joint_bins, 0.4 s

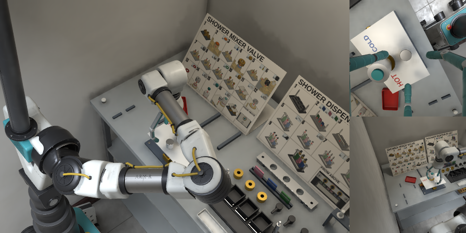R joints 132 54 -105 135 115 -86 -39, 427 -174 157, 0 0 -100, -45 89 1, 84, tips 0 -50 200, 41 24 199, -41 24 199. Torso joints 280. Camera -202 -833 1417, 43 44 -79, 75 -66 4

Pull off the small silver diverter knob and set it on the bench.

128 128 128 128 128 128 128 82 128 135 127 122 125 127 134 124 127 128
